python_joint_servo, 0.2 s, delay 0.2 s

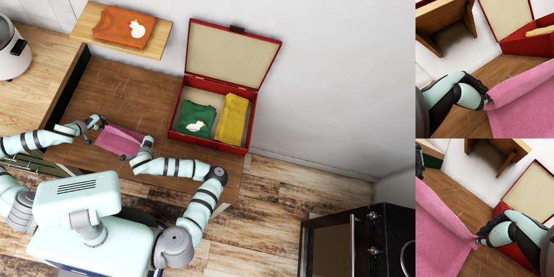R joints 77 35 -70 124 63 -119 143, 473 9 891, 22 19 -96, 97 -7 21, 0, tips 13 33 105, 19 43 106, 4 38 104. L joints 42 78 -41 128 51 -53 89, 504 213 881, 18 -34 -92, -97 7 -22, 0, tips 15 -40 101, 18 -47 105, 4 -40 103. Torso joints 188. Base. Camera 75 -221 2036, 40 -2 -92, 23 -96 12
right.servo_j([1.345, 0.611, -1.220, 2.163, 1.094, -2.075, 2.496])
right.gripper.move(0.000)
right.move_thumb(0.013, 0.033, 0.105)
right.move_index(0.019, 0.043, 0.106)
right.move_middle(0.004, 0.038, 0.104)
left.servo_j([0.727, 1.370, -0.716, 2.234, 0.895, -0.918, 1.550])
left.gripper.move(0.000)
left.move_thumb(0.015, -0.040, 0.101)
left.move_index(0.018, -0.047, 0.105)
left.move_middle(0.004, -0.040, 0.103)
torso.move(0.188)
base.move(0.000, 0.000, 0.000)

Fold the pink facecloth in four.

right.servo_j([1.285, 0.550, -1.289, 2.209, 1.023, -2.234, 2.637])
right.move_thumb(0.017, 0.067, 0.087)
right.move_index(0.014, 0.019, 0.093)
right.move_middle(0.004, 0.030, 0.099)
left.servo_j([0.582, 1.372, -0.668, 2.286, 0.695, -0.855, 1.589])
left.move_thumb(0.017, -0.060, 0.090)
left.move_index(0.016, -0.028, 0.095)
left.move_middle(0.004, -0.037, 0.100)
